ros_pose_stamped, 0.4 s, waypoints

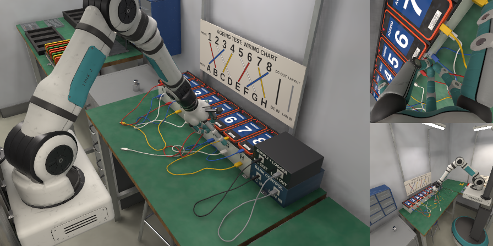R 657 209 115, 52 1 -85, -80 36 -49, 5, tips 0 -10 147, 112 -37 129, 7 8 147, -7 8 147, -113 -37 129. Base. Camera 34 -646 861, 43 71 -57, 85 -52 -1
pose: {position: {x: 0.6567, y: 0.2094, z: 0.1150}, orientation: {x: -0.545, y: 0.793, z: -0.152, w: 0.226}}
gripper: {position: 0.0054}
thumb: {thumb_x: 0.0000, thumb_y: -0.0102, thumb_z: 0.1470}
index: {index_x: 0.1124, index_y: -0.0366, index_z: 0.1294}
middle: {middle_x: 0.0070, middle_y: 0.0082, middle_z: 0.1470}
ring: {ring_x: -0.0072, ring_y: 0.0085, ring_z: 0.1470}
little: {little_x: -0.1133, little_y: -0.0369, little_z: 0.1287}
base: {forward: 0.0000, left: 0.0000, turn_left: 0.000}

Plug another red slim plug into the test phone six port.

pose: {position: {x: 0.6594, y: 0.2100, z: 0.1130}, orientation: {x: -0.547, y: 0.790, z: -0.154, w: 0.229}}
gripper: {position: 0.0038}
thumb: {thumb_x: 0.0000, thumb_y: -0.0101, thumb_z: 0.1469}
index: {index_x: 0.1124, index_y: -0.0369, index_z: 0.1293}
middle: {middle_x: 0.0057, middle_y: 0.0083, middle_z: 0.1467}
ring: {ring_x: -0.0056, ring_y: 0.0075, ring_z: 0.1458}
little: {little_x: -0.1131, little_y: -0.0369, little_z: 0.1287}
base: {forward: -0.0001, left: 0.0007, turn_left: 0.000}
